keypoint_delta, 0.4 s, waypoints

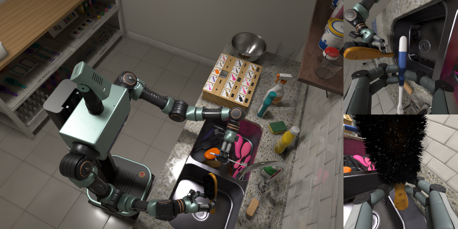R 226 1152 288, 91 31 26, 39 -48 -78, 21, tips 0 -21 145, 12 19 145, -12 15 146. L 299 1130 485, -29 57 -77, 29 82 49, 7, tips 0 15 130, 12 -10 131, -12 -9 130. Base. Camera 2193, 3 84 55, 100 -4 0

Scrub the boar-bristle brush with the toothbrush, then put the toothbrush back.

R500499500505494488494507511t500530486i500478490m500476489 L502502500498494497502506503t500486490i500510495m500513491 B456504462
